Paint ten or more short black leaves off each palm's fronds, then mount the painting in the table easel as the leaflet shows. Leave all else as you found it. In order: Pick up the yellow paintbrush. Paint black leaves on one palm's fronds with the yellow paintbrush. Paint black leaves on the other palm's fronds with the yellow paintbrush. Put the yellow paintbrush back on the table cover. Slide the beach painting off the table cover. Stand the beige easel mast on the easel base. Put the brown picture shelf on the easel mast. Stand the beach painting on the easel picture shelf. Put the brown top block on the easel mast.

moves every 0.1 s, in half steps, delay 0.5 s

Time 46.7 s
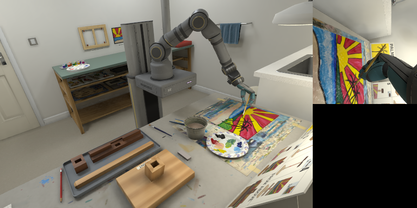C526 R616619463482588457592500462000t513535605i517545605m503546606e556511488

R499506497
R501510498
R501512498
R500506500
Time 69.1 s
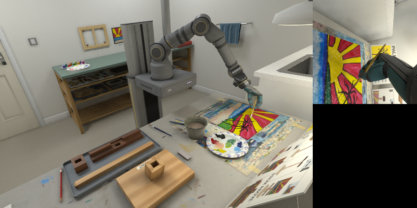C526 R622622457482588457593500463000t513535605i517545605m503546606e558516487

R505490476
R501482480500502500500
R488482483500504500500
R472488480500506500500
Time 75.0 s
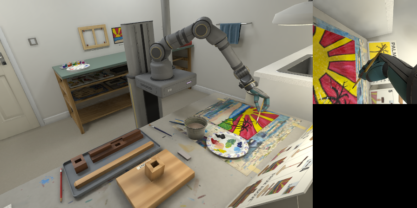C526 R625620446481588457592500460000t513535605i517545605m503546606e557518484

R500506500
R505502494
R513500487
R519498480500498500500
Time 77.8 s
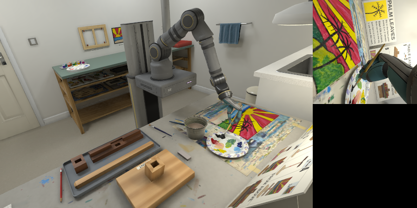C526 R582622427471588464578500438000t513535605i517545605m503546606e544508473

R500498500
R502488501
R506474505500498500500
R519466520500494500500
R537466538500492500500
R554478558500488500500
R568492571500484500500
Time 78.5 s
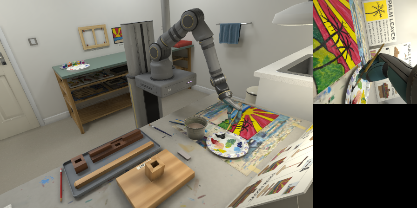C526 R582622427471588464578500438000t513535605i517545605m503546606e544508474

R573504578500482500500
R574510581500482500500e530518521
R565514572500484500500
R555514560500486500500
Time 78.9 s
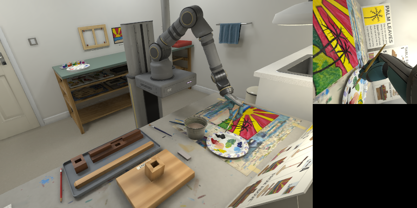C526 R586616431472588463580500440000t513535605i517545605m503546606e544504479

R540516542
R525516526501494498500
R512512512
hold
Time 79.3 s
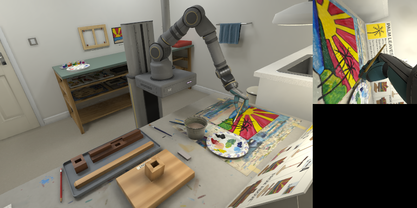C526 R599617445476588460586500449000t513535605i517545605m503546606e549506483

hold
hold
R498506499
R500510500
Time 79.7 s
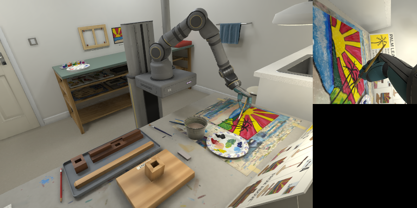C526 R606620453478588458589500454000t513535605i517545605m503546606e553509485

R500512500
hold
R491502500
R482500500500502500500
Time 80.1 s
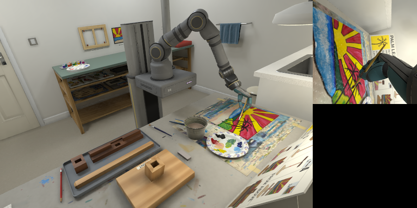C526 R606621453479589459589500455000t513535605i517545605m503546606e553510484

R474498498
R472496497500504500500
R475490497
R484484497
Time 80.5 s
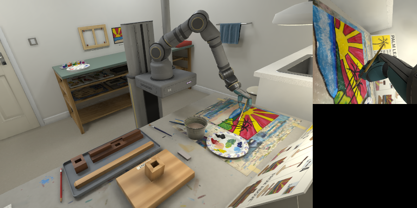C526 R606622453479588458589500455000t513535605i517545605m503546606e554511484

R499486493
R514492489
R528500485500498500500
R538502481
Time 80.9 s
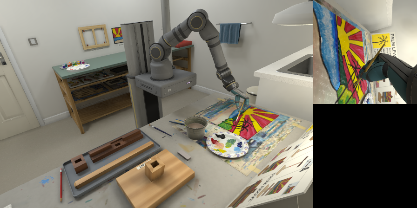C526 R602622453478588459588500453000t513535605i517544605m503546606e552509484

R536502482500496500500
R529502486
R517506493
R508510497
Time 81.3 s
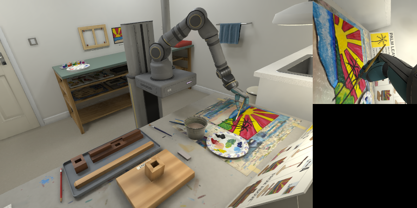C526 R604620452478588459588500453000t513535605i517544605m503546606e552508484

R502510501
R497506501
R490502502
R480500504
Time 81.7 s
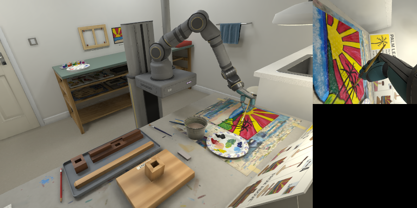C526 R609621449479588458589500454000t513535605i517544605m503546606e554511484

R475498506500502500500
R473496505
R477490502500504500500
R481484497
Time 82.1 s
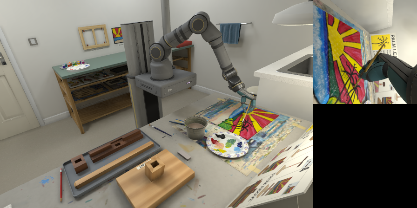C526 R609622449479588458589500455000t513535605i517545605m503546606e554512484

R480480486500504500500
R471484472502506501500
R454480448500512500500
R436478431500516500500
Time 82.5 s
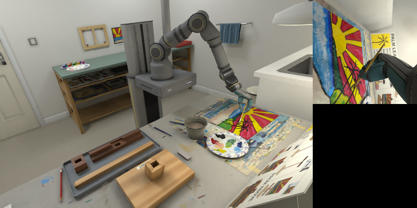C526 R605622450478588458589500454000t513535605i517544605m503546606e553510484

R423480417500518500500
R421488416500518500500e462484468
R432502426500516500500
R448514443500512500500
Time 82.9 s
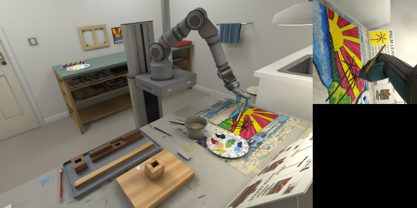C526 R600619446477588460587500450000t513535605i517544605m503546606e550507483

R466524461499508502500
R477526475499506502500
R487524487
R496518496
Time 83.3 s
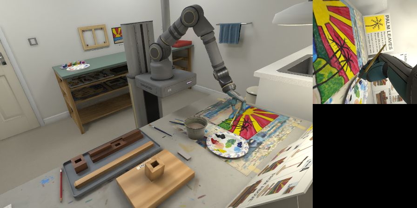C526 R587616432473588462581500441000t513535605i517544605m503546606e544504478

hold
hold
hold
hold
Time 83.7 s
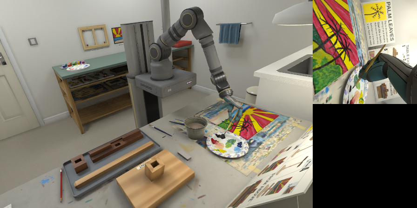C526 R581621427470588463578500438000t513535605i517544605m503546606e544507474

hold
R498500499501500498500
hold
R498496499
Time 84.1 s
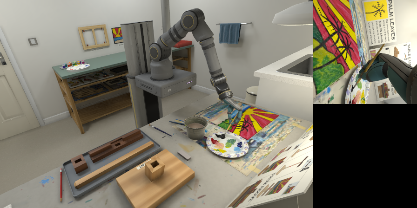C526 R582622427470588463578500437000t513535605i517544605m503546606e544508474

R502484501500498500500
R510470507
R532464520500494500500
R557468537500488500500
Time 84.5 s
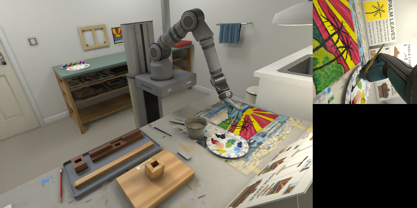C526 R582622427471588463578500437000t513535605i517544605m503546606e544508473

R581484553500484500500
R593500561500482500500
R590512562500482500500
R582516556500484500500e532528511
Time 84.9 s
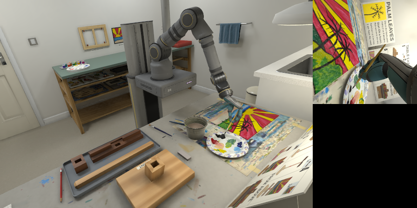C526 R584618428471588463579500439000t513535605i517544605m503546606e543505476

R560520541500488500500e527528504
R537520525501492498500
R517514511
R505506503
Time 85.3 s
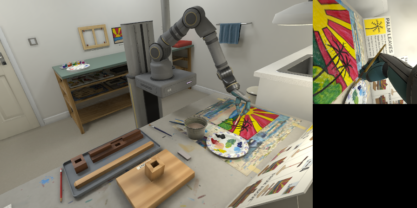C526 R599617438475588460585500447000t513535605i517544605m503546606e549507481

hold
hold
hold
R498506499
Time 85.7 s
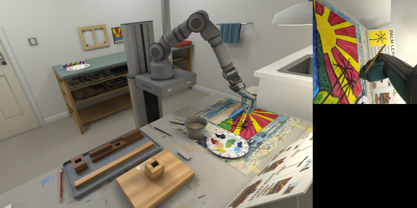C526 R608620444478588459588500452000t513535605i517544605m503546606e553511482

R500510500
R500510500
R499506502
R491502505
R484500510
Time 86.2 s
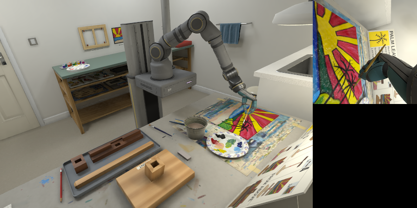C526 R608621444478588459588500452000t513535605i517544605m503546606e553512482

R477498511
R474498512500502500500
R479490507
R485484504
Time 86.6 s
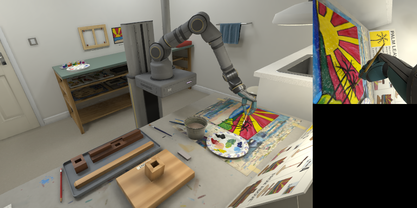C526 R608622444478588459588500453000t513535605i517544605m503546606e554513482

R487486494502502501500
R487494485502504501500
R486500480
R486502478500504500500
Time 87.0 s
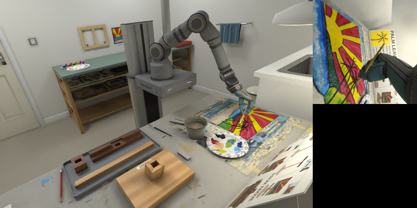C526 R604622447478588459588499452000t513535605i517544605m503546606e552511482

R492506485
R495512493
R500510500
R499506502
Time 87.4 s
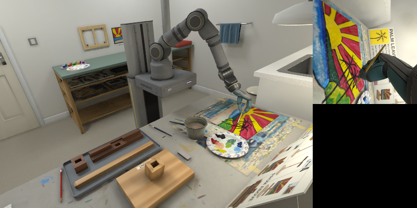C526 R602620445477589460587500450000t513535605i517544605m503546606e551509482

R497502510
R492500516
R488498525
R485498526500498500500
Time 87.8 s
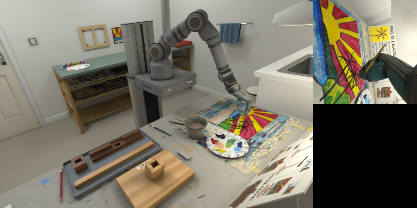C526 R601622443476589460586500450000t513535605i517544605m503546606e551510481

R488490519
R489484508500500500500
R488480492500502500500
R478482476500506500500
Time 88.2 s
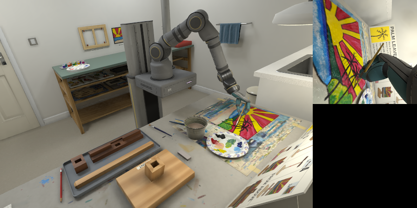C526 R600622446477589460586500450000t513535605i517544605m503546606e551510482

R465478454500510500500
R450476433500512500500
R440482422500514500500
R441492420500514500500
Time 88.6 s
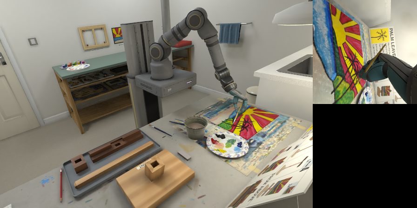C526 R598620448477588460587500450000t513535605i517544605m503546606e550507483

R450506433500514500500
R462516450500510500500
R474524467499508502500
R483524476
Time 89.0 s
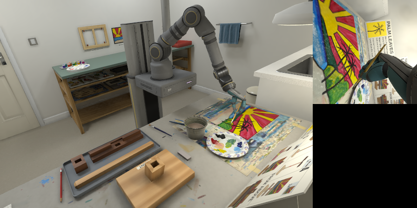C526 R590616438474588461583500444000t513535605i517544605m503546606e546504480

R491520487500502500500
R496516496e498514486
R500510500
hold
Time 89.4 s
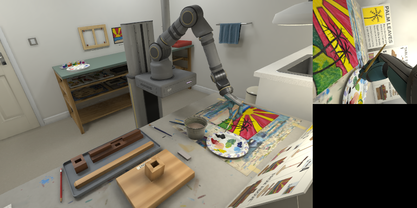C526 R582619428471588463579500438000t513535605i517544605m503546606e544505476

hold
hold
hold
hold
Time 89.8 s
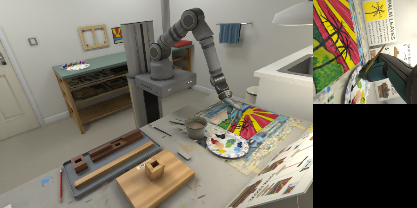C526 R581622427471588463578500438000t513535605i517544605m503546606e544508474

hold
R500496500
R502486501
R506472505500498500500
R524466519500494500500
R546466534500490500500
R568482551500486500500
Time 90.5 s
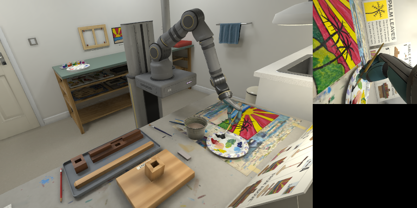C526 R582622427471588463578500438000t513535605i517544605m503546606e544508474

R580496559500484500500
R578512559500484500500
R568518551500486500500
R549520537500490500500
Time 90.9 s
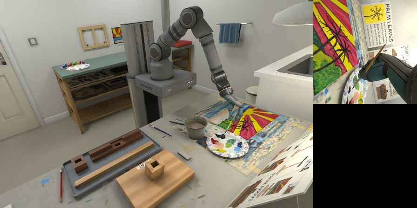C526 R586617430472588462580500440000t513535605i517544605m503546606e544505477

R531520524501494498500
R514514512
hold
hold
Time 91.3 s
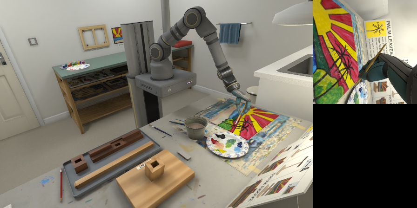C526 R599618440475588460585500448000t513535605i517544605m503546606e549507482

hold
R498504499
R500508500500498500500
R500510500
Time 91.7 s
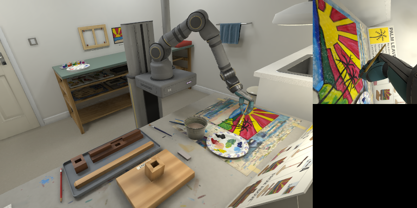C526 R604621443477588459587500450000t513535605i517544605m503546606e552510482

R499506497
R495502491500502500500
R491500482500504500500
R486500475
R485498472500504500500e490500484
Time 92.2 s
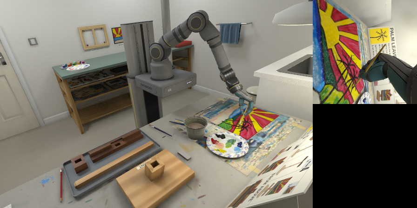C526 R604622443477588459587500451000t513535605i517544605m503546606e552511482

R487490476500504500500
R493484483
R499486488
R506492492
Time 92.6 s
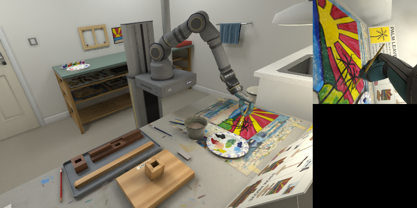C526 R603622441477588459586500450000t513535605i517544605m503546606e552511481

R512498493
R513502495500498500500
R510508498
R504512500
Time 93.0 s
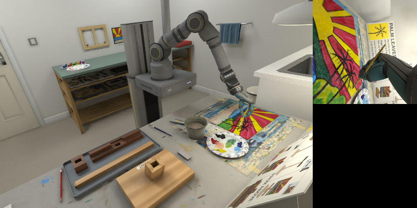C526 R601620438476588460585500448000t513535605i517544605m503546606e550510480

hold
R501506498
R501502489
R501500480
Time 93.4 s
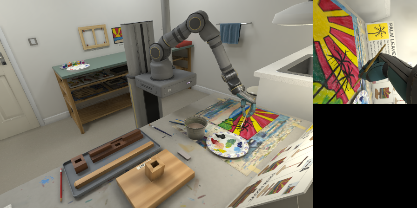C526 R603621437476588460586500449000t513535605i517544605m503546606e551511480

R503500472500502500500
R502498470
R502490474
R496482480500502500500
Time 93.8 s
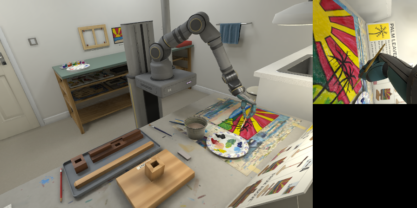C526 R604622437476588460586500449000t513535605i517544605m503546606e552513479

R482476487500504500500
R463476489500508500500
R432476484500510500500
R409478482500514500500
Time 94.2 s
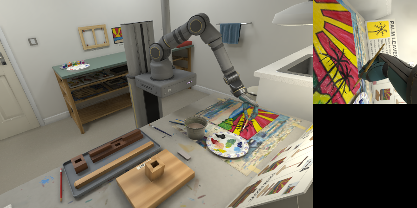C526 R604622432476588460585500448000t513535605i517544605m503546606e552514478

R406492483502514501500
R420508485502512501500
R444524488500508500500
R461528492500506500500
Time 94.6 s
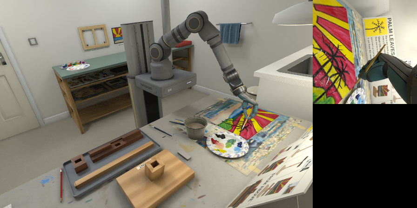C526 R599618429474588461583500445000t513535605i517544605m503546606e549509478

R481524497
R493518501
hold
R500504500
